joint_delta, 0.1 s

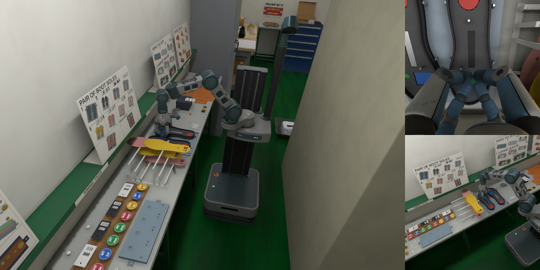R joints 35 30 31 84 1 66 -20, 381 -490 947, -1 1 -100, 70 -71 -1, 9, tips 0 -13 158, 15 0 158, 0 15 158, -13 0 157. Torso joints 578. Base. Camera 1645 -35 1855, -82 -13 -56, -20 98 5

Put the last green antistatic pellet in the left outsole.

R518465560412492522523491t500506497i492500496m500493497r506500497 B500500500
